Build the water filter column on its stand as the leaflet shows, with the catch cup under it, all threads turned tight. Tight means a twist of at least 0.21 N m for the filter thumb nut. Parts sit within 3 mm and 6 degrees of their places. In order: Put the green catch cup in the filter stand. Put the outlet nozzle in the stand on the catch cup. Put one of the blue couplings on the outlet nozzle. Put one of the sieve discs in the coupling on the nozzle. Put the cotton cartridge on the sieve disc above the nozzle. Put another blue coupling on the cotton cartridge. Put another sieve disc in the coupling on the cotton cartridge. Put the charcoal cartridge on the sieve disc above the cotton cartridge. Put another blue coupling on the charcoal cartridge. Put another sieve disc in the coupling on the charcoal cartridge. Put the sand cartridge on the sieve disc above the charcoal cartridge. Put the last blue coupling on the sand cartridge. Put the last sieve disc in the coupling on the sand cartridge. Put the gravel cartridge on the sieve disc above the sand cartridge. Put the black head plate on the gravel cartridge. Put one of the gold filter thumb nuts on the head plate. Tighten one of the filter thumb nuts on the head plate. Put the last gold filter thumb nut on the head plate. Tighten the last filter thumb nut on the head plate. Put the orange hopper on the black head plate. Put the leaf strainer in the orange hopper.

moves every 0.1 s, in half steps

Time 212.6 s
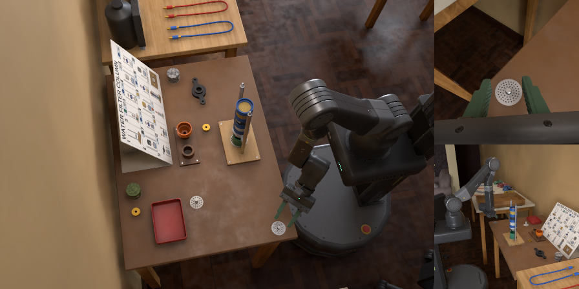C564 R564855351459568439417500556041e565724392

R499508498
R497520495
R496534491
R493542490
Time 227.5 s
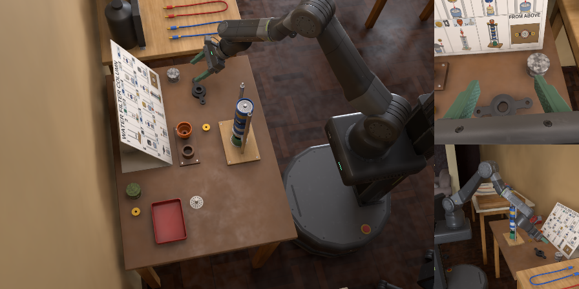C564 R483840498429569485479500598074e573725467

R421550549501504502500
R428546549
R436540543
R450530534
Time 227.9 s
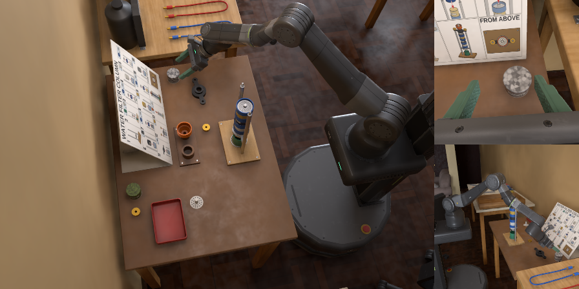C564 R468851508429568486480500598074e563743472

R467518524
R482506513
R493500503
R499498498500502500500
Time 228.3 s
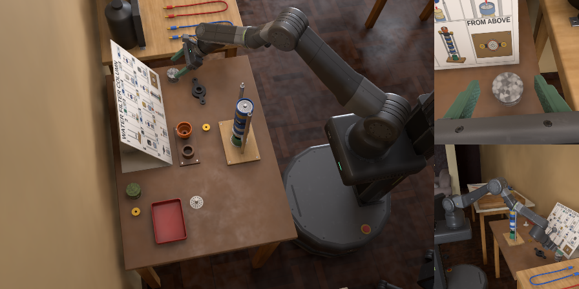C564 R464853510428568486481500598074e560749474

hold
R502496499
R500502500
R497512497
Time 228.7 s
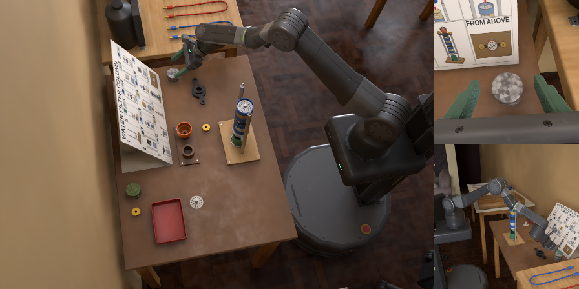C564 R464854511428568486481500598074e560750474

R492524497
R488536497
R490544498
R495538498
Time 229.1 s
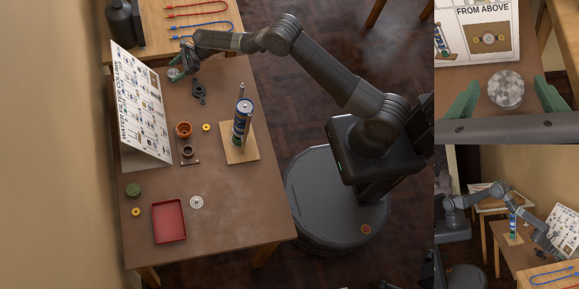C564 R461862510428569486481500598074e557757474

R498528496
R501520497
R502512499
hold
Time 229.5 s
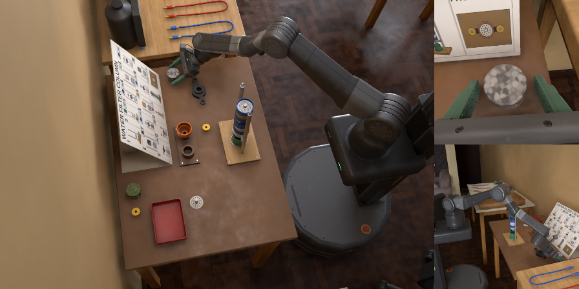C564 R461867510428568486481500598074e556761475

hold
R502498499501500502466
hold
R502498499500500500500
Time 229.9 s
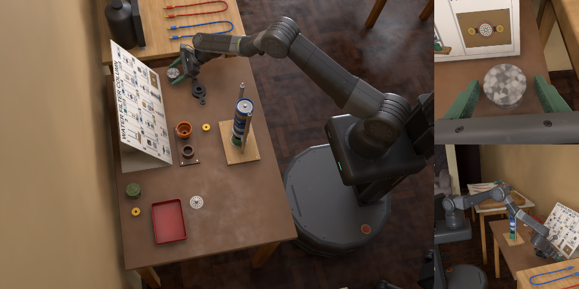C564 R461867510428568487481500598069e556761475

hold
hold
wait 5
R504496498
hold
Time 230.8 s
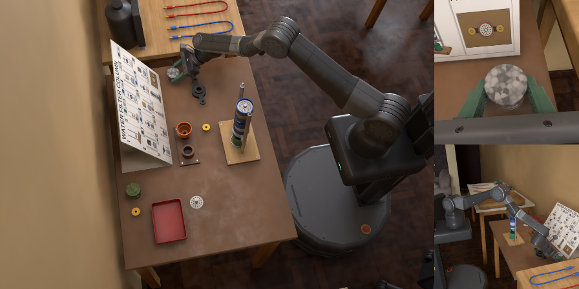C564 R461867510428568486481500598051e556761475

hold
hold
R501482497
R505466496
R520452486
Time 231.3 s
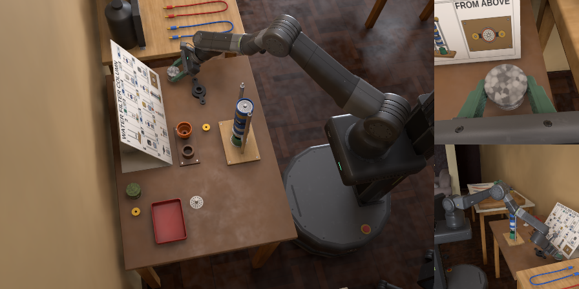C564 R462862509428568486481500598051e557758474

R537444476
R555436466
R567432458499500498500
R573432453
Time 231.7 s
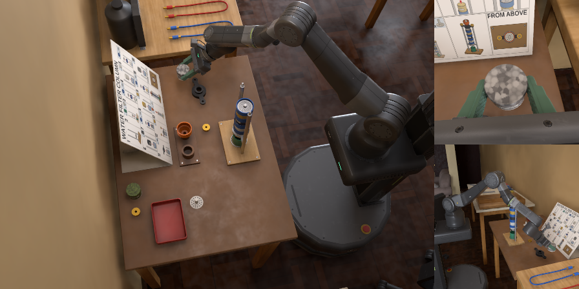C564 R474849502428568487482500598051e563740471

R575434452
R577434452
R577434452501498497500
R577436452
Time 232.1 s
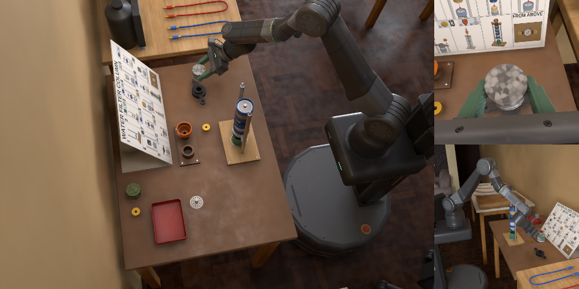C564 R490835492429569487482499598051e575721464

R576438450
R576438450
R578436449
R579438451
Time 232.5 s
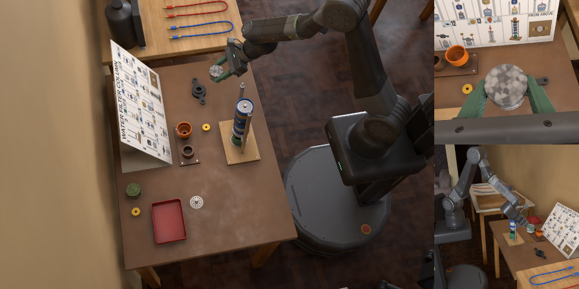C564 R507822481429569487482499598051e589706456

R579438451
R576438450
R575438448
R576440445
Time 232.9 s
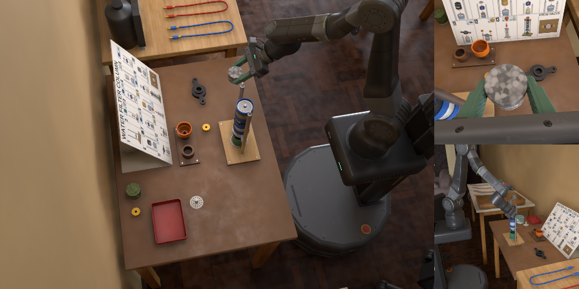C564 R523809471429569487481499598051e606693445

R575440443498500501500
R572442441
R570444437
R561450428
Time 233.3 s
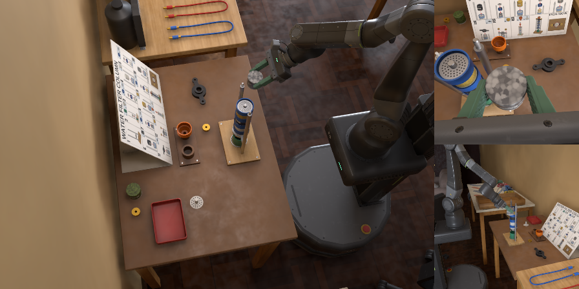C564 R539797458429569487482500598050e627685431

R548458423
R528472421
R512486426499498503500
R500496443
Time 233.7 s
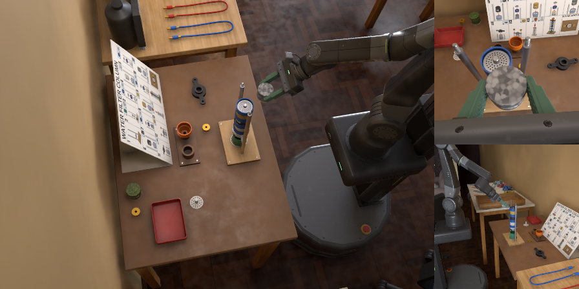C564 R544792442428568486481500598050e643684421

R496500462
R498500481
R499498494
hold
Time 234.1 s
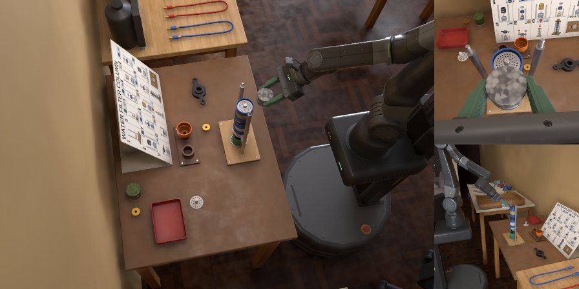C564 R544792439428568486481500598050e645684421

hold
R500500500
hold
R493500499
R480500496
R464498493
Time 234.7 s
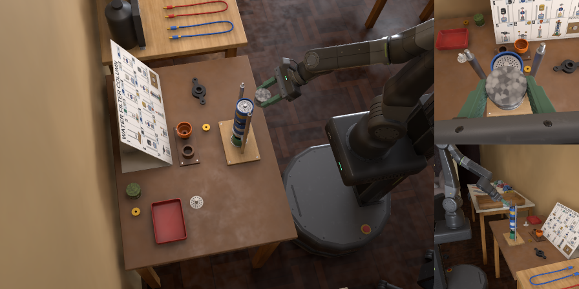C564 R541792438428568486481500598050e643684421

R449498490
R447500491
R455500492
R468500493
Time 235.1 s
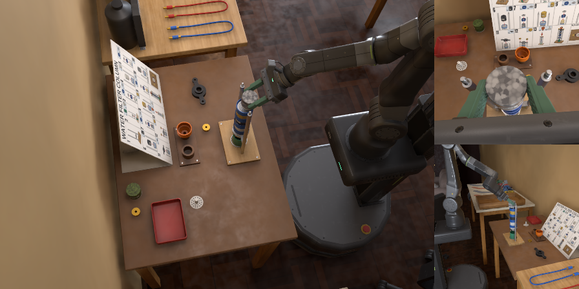C564 R530793436428568486481500598050e634684423

R482502495
R493504499
R497506499
R500508500
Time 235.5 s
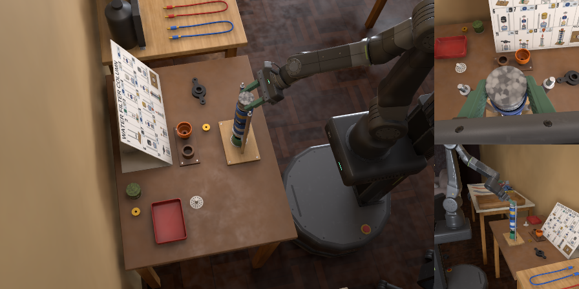C564 R528794436428568486481500598050e631684423

R502514499
R502516499
R502510499
R502504499
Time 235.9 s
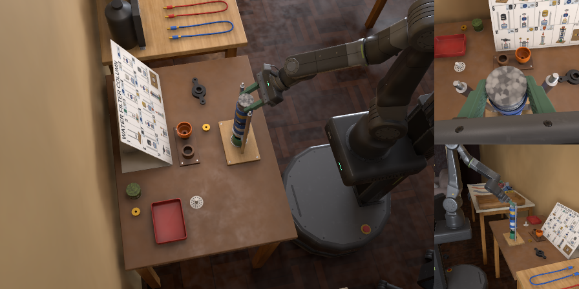C564 R528797436428568486481500598050e628685424

hold
hold
hold
R502500499500500500510
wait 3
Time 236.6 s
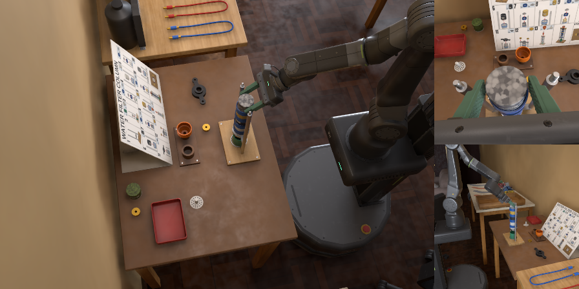C564 R528797436428568486481500598060e628685424

hold
hold
R507494501
R517484503
R528476507501500497500
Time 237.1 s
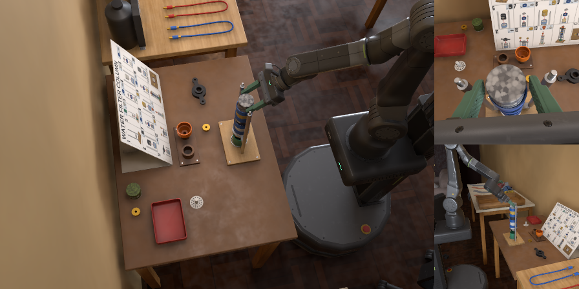C564 R530795436428568486481500598060e631684424

R537470509502500495500
R545480521502500490500
R551502540503500483500
R550528561504500476500
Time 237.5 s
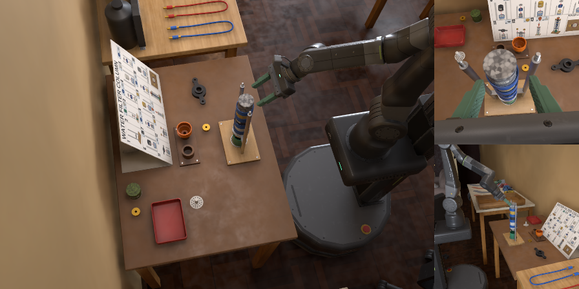C564 R539792442433574487481500598060e640684422

R544552572506500471500
R535572576507500466497
R524584577507500466500
R516588574508502465500
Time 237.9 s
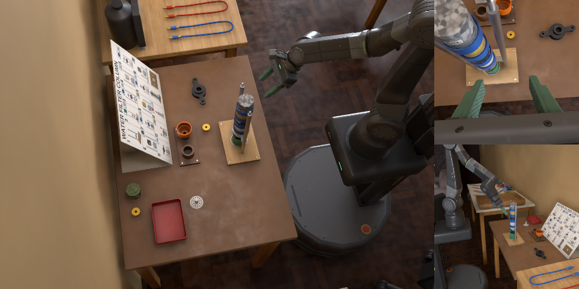C564 R547806458452587490480500598060e627685428

R513590571507502464500
R510584566508500465500
R511572563507500468500
R512552550506502475500
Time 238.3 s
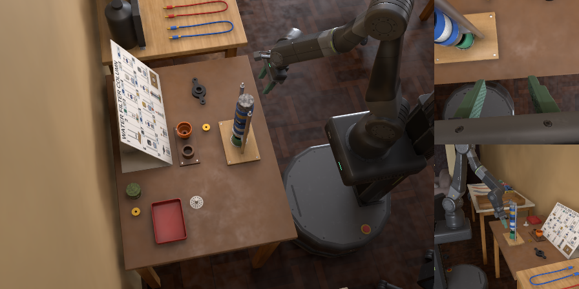C564 R549824472476597495481500598057e606692439

R510534535503502483500
R507518519502500490500
R503508507
hold
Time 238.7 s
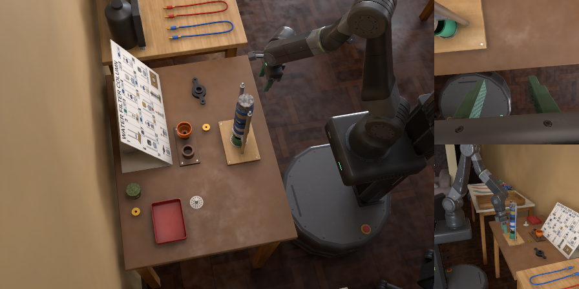C564 R550829478484599496481501598057e600696443

R502498499
hold
B503499500
B513495500
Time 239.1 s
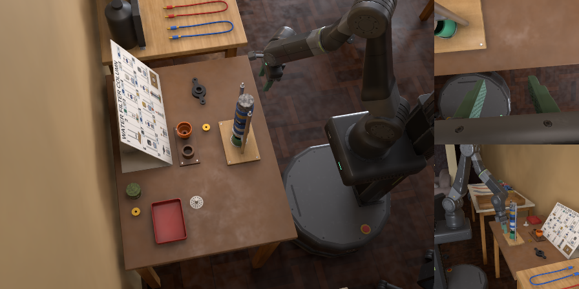C564 R550828478484599497481500598057e600695443

B526490500
B539486500
B548482500
B554480500
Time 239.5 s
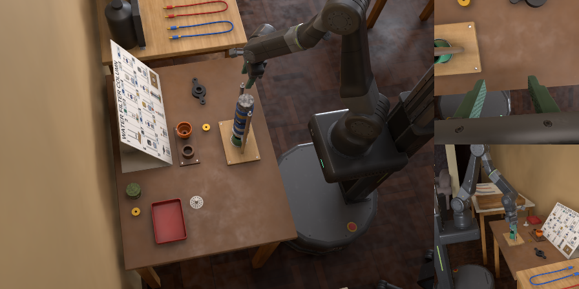C564 R531829481484599497481500598057e583695445

B556479500
B555480500
B550482501
B541485501
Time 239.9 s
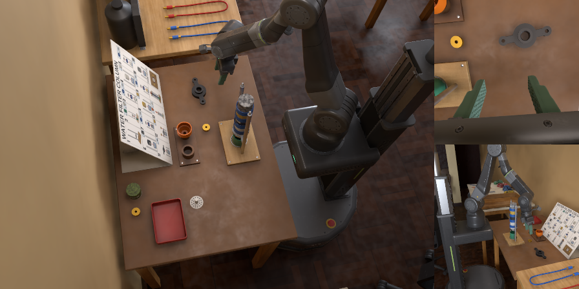C564 R506829485484599497481500598057e559695449

B529489500
B516494500
hold
hold
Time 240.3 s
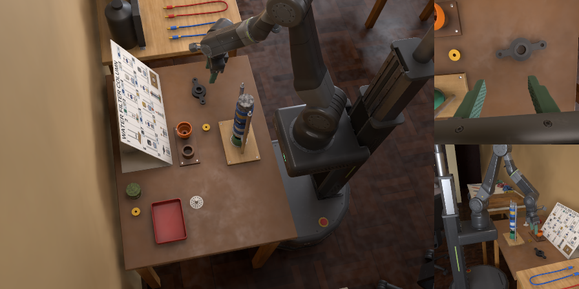C564 R501829486484599497481500598057e550695450

hold
hold
hold
hold
hold
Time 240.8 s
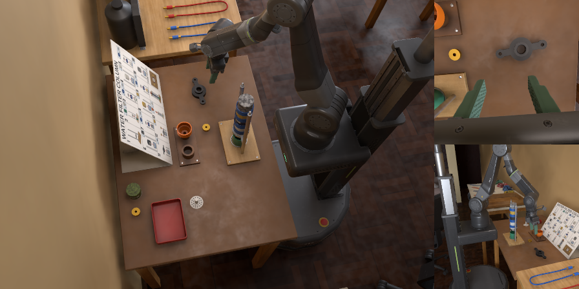C564 R501829486484599497481500598057e550696451

R498508501501500497500
R494520505502500495500
R484536509501500493500
R478550514503500492500
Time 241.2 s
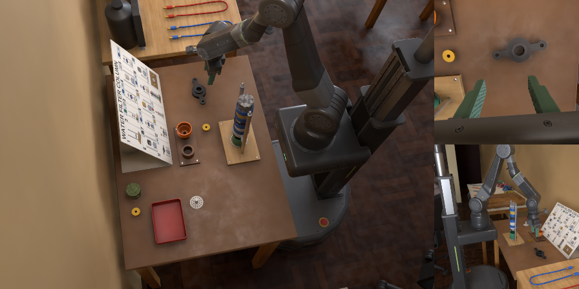C564 R498835487488599497481500598057e545699452

R472562520504500489500
R470568520503500488500
R473564519501500488500
R478552514502500490500
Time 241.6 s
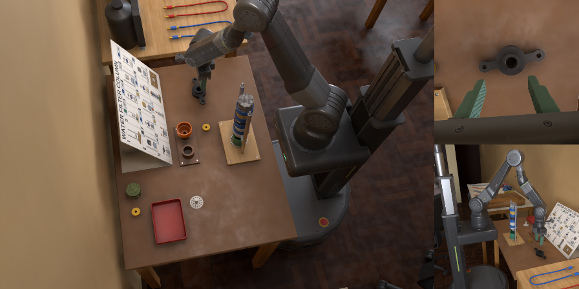C564 R492849492497600499481500598057e530710458

R484536509502500495500
R490522507501500497500
R497508503
hold
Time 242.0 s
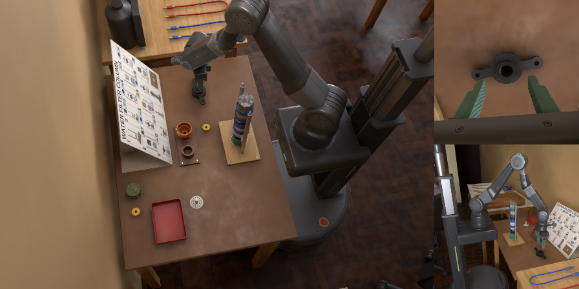C564 R490853493500600500481500598057e525715460

hold
hold
R502510499
R502522499502500499500
R502534499
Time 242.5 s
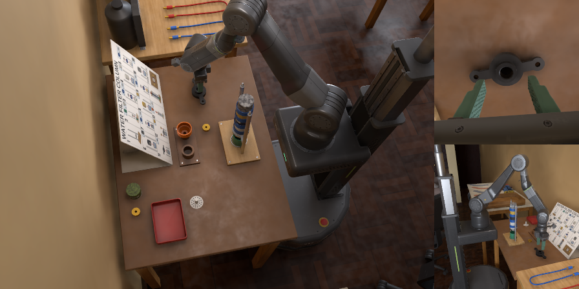C564 R489857493500600500481500598057e523717461

R501542497
R501542497
R501534497
R502524499
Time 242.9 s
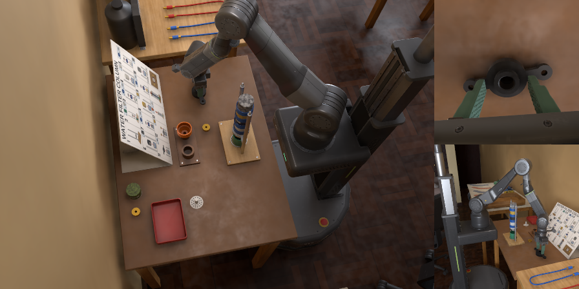C564 R489865493500600500481500598057e518723462

R502516499
R502506499
hold
R502500499500500500467
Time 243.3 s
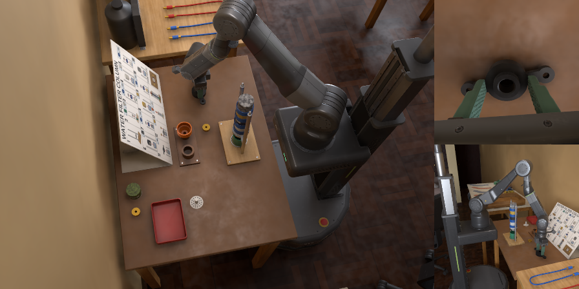C564 R489867493500600500481500598057e517725463

hold
hold
hold
hold
